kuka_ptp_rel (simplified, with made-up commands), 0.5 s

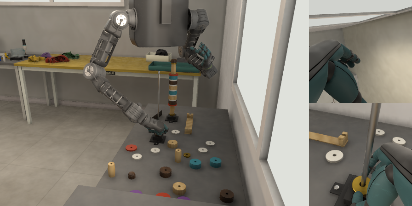R joints 1 32 -39 88 78 -54 -44, 306 -100 35, -41 24 -88, 48 88 2, 19, tips 17 23 107, 17 69 108, 6 45 64, -10 42 57. L joints -52 5 6 134 149 -71 -20, 207 154 492, -18 -76 63, -96 -2 -29, 96, tips 15 12 123, 21 -106 124, 4 -106 125, -13 -107 122. Torso joints 498. Base. Camera 1545 -536 695, -89 30 -34, 31 95 1

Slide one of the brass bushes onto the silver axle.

R: PTP_REL {A1 0.12, A2 -0.43, A3 -0.10, A4 -0.94, A5 0.15, A6 0.18, A7 -0.71}
R: GRIP(16.0)
R: SET_thumb({thumb_x -0.6, thumb_y -0.9, thumb_z 1.0})
R: SET_index({index_x -0.9, index_y 1.3, index_z 0.9})
R: SET_middle({middle_x 0.0, middle_y -1.0, middle_z 3.4})
R: SET_ring({ring_x 0.0, ring_y -0.5, ring_z 2.6})
